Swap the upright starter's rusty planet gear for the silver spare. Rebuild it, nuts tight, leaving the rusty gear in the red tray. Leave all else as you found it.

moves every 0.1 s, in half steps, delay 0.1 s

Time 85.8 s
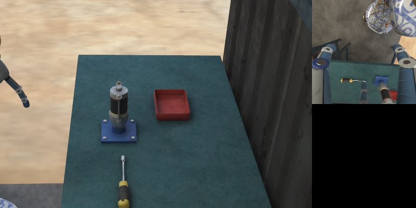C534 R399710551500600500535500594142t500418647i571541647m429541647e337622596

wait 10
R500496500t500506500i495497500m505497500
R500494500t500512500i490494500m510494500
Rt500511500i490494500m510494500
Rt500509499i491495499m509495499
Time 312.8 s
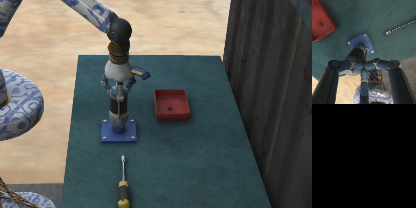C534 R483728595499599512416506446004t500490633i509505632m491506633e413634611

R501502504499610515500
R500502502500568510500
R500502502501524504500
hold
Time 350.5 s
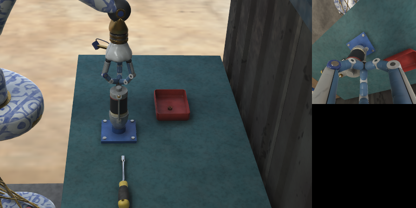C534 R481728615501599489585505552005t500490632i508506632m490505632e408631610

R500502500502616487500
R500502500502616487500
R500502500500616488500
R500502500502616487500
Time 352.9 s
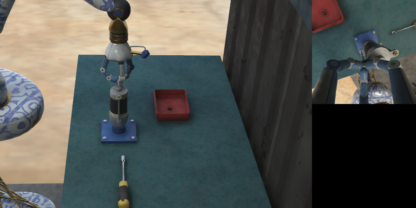C534 R481728615501599488439491421008t500487632i510506633m490506632e407631621

R500500500499382515500
R500500500501382514500m499501500
R500498500501382514500
R500498498498382513500
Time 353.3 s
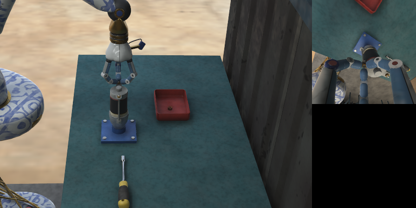C534 R481728615501599489523489403012t500486632i513507633m488507632e407631618

R500500500498382513500
R500500500499382515500
R500500500499380515500
R500500498499382515500
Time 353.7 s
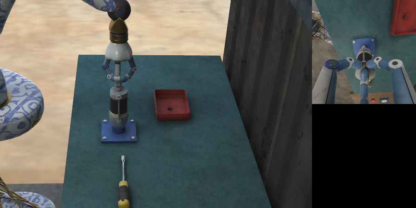C534 R481728615501599488585493448013t500486632i513507633m487507632e407631614

R500500498499382515500
R500500500499382515500
R500500500499382515500
R500500500499382515500
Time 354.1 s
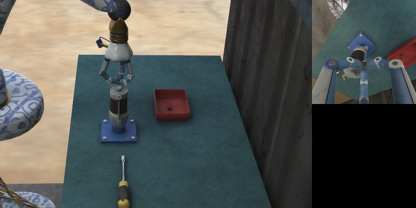C534 R481728615501599488589505545013t500486632i513507633m487507632e408631611

R500500500500384512500
R500500500500384512500
R500498498499382515500
R500502500497382515500
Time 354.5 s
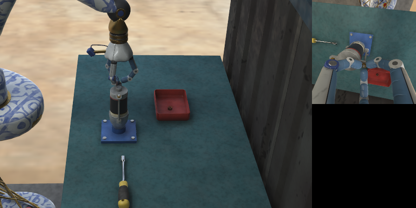C534 R481728615501599489521511597013t500486632i513507633m487507632e408631607

R500504500498382513500
R500502500498382513500
R500500498498390513500
R500500500500432508500
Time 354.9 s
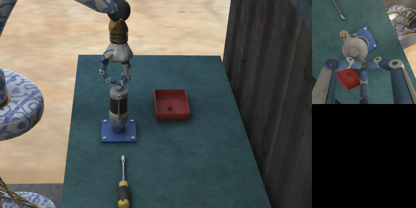C534 R481728615501599488446510584013t500486632i513507633m487507632e409632603

R500500500501476504500
hold
hold
R498500500500502498500t500502500i497499499m502499500
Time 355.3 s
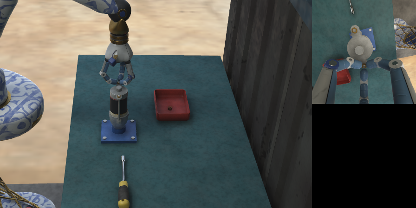C534 R482729615501599489423508563013t500486632i513507633m487507632e409633602

Rt500505500i495497499m504498500
R500498500500502500500
R500498500500504500500t500502500i496498500m504498500
R500500500t500498500i500501500m504498500
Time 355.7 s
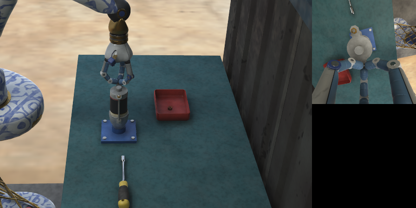C534 R481728615501599489424508564005t500490633i509505633m490506632e409632602

R500502500500510500500t500502498i496498497m503498497
R500502500501548496500t500504497i495498496m504498496
R500502498502590489500t500504498
R500500500501610485500
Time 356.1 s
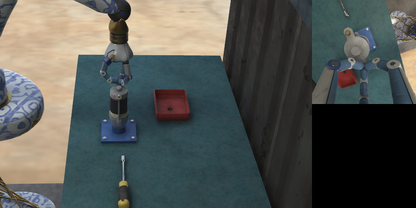C534 R481728615501599489442510581005t500489632i509505632m491505632e409632603

R500500500500616488500t500504498i495496497m505497497
R500502500502618487500i494496496m506497496
R500502500501618485500t500505497
R500502500501618485500t500506496i493495495m507496495
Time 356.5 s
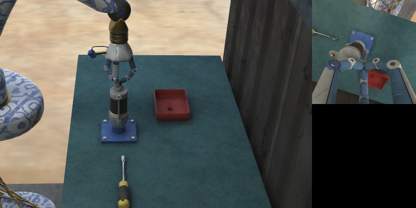C534 R481728615501599488526511596005t500490632i509505632m491505632e408631607

R500502500502618487500
R500502500502618487500t500507496i492494494m509495494
R500502500501618485500
R500502500501618485500t500508495i490493493m510495493
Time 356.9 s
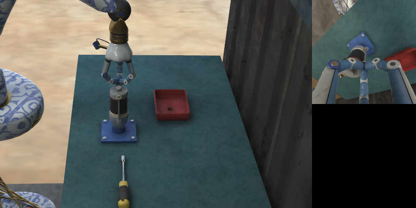C534 R481728615500599488587505550005t500490632i509506632m491505632e408631610

R500502500501618485500
R500502500501618485500i490493492m510494492
R500502500501618485500
R500502500502618487500
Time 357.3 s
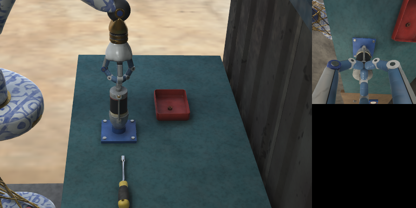C534 R481728615501599488588493454004t500490632i509506633m491506633e407631614

R500502500502618487500
R500502500501618485500
R500502500501618485500
R500502500501618485500
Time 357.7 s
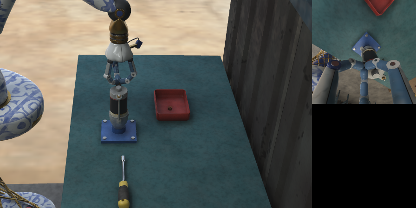C534 R481728615501599488530489405004t500490632i509506633m491506633e407631617

R500502500501618485500
R500502500501618485500
R500502500499618486500
R500502500499618486500
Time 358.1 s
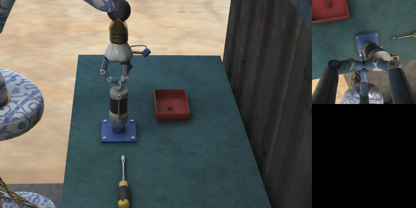C534 R481728615501599489435492424004t500490632i509506633m491506632e407631621

R500502500502610487500
R500504500502570491500
hold
hold
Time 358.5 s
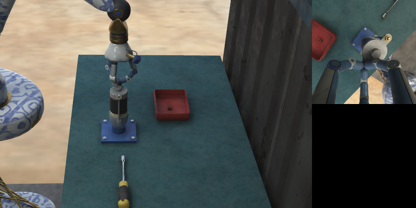C534 R481728615501599488403498477004t500490632i509505633m491506632e407632624

hold
Rt500504498i494497496m505497497
R500502500500490502500t500499500i499500500m501500500
R500500500499450506500i501500500m499500500
R500498500498408511500t500498500i502501500m498501500
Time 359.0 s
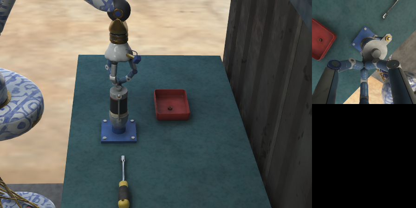C534 R481728615501599488404498472005t500490632i509505633m491506632e407632624

R500498500498388513500t500497500i503501500m497502500
R500500500499386515500t500497500i503501500
R500500500499384515500
R500500500498384513500m499500500
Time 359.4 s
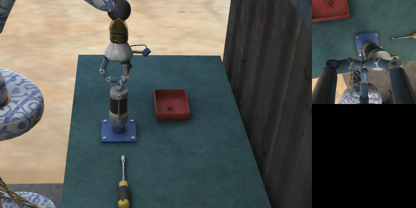C534 R481728615501599488456489411011t500487633i512506633m489507632e407631621

R500500498498384513500
R500500498499386515500
R500498500499386515500
R500498500501386514500
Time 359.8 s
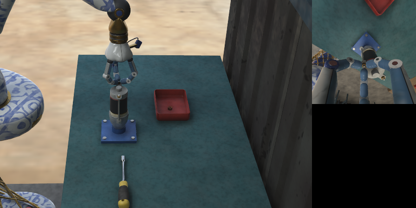C534 R481728615501599488541488410012t500486633i512507633m488507632e407631617

R500500500499386515500
R500500500499384515500
R500500500499384515500
R500500498499386515500
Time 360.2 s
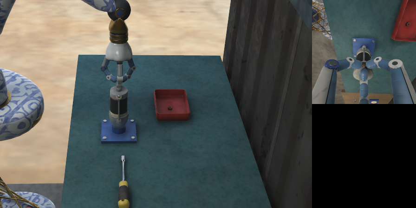C534 R481728615501599488596496473012t500486633i512507633m488507632e407631614

R500500498499386515500
R500500500499386515500
R500500500499384515500
R500500500499384515500
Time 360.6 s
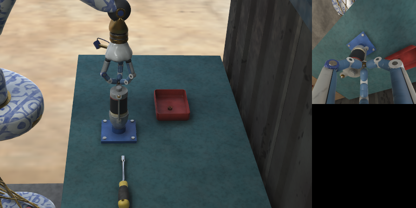C534 R481728615501599488583506555012t500486633i512507633m488507632e408631611

R500500500498384513500
R500500500498386513500
R500500500499386515500
R500502500499386515500
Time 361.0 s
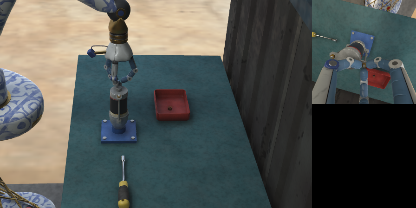C534 R481728615501599488510512599012t500486633i512507633m488507632e408631607

R500504500499386515500
R498502498498392513500
R500500498500434508500
R500498500500476502500
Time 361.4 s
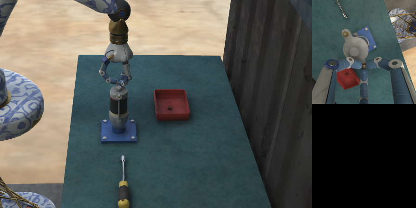C534 R481729615501599488435510576012t500486633i512507633m488507632e409632604

R500500500500496500500
hold
R500500500
hold
Rt500505500i495497499m504498500
R500500500500502500500
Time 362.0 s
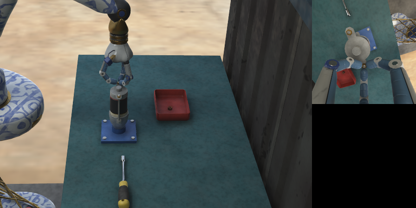C534 R481729615501599488432510573012t500486633i512507633m488507632e409632603

Rt500505500i495497500m504498500
R500500500500502500500t500500499i499500500m500499500
Rt500503497i495497496m504497496
R500500500500502500500
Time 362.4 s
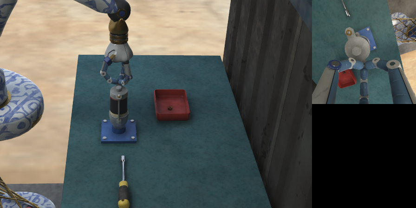C534 R481729615501599488433510574005t500490633i509505633m490505633e409632603

R500500500501526496500t500504498i494497496m505497497
R500500500500570492500m506497497
R500500500500600488500t500505498m507497496
R500502500502612487500t500505497i493496495
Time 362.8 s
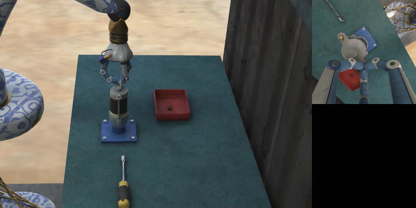C534 R481729615501599488462512592005t500490633i509505633m491505633e409632604

R500502500501616485500t500506496m508496494
R500502500501616485500i491495494m509495494
R500502500501614485500t500507495i491495493m509495493
R502502500503614485500m510495492
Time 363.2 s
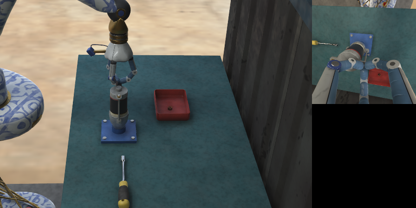C534 R481728615501599487547511588004t500490633i509505633m491505633e408631608

R502502500503614485500t500508495i490494492m511494492
R502502500502614487500t500508494i489493491m511494491
R502502500502614487500t500509494i488493491m512493490
R500502498501616485500
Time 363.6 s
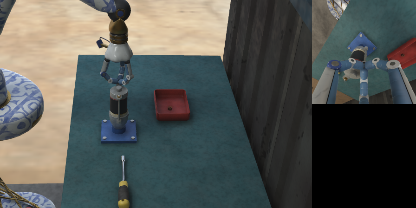C534 R481728615501599488595503532004t500490633i509505633m491505633e408631612

R500502498501616485500i487492490m513493489
R502504500501616485500t500510493i486492489m514492488
R502504500501616485500t500511492i486491487m514491487
R500504498501614485500
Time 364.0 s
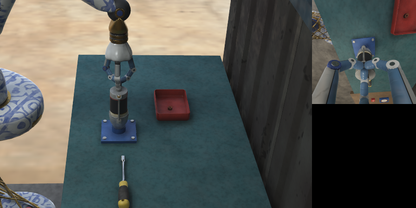C534 R481728615501599487579491440004t500490633i509505633m491506633e407631615

R500504498501614485500i484491486m516490486
R500504498504614487500
R500504498503616485500t500512491i483490484m517489484
R500504498501616485500
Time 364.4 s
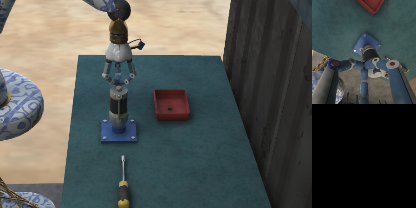C534 R481728615501599488504488401004t500490632i509505633m491506633e407631618

R500504500500616488500t500513490i482489482m518489483
R500504500500616488500
R500504500501616485500t500515489i480489481m518488482
R500504498501616485500
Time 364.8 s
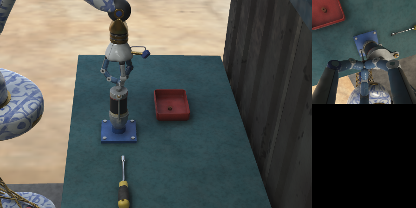C534 R481728615501599488434491425005t500490633i510505633m492506632e407631622

R500506500502590489500t500516488i479489479m519487481
R500506500501544496500
Rt500516487i478489478m520487480
hold
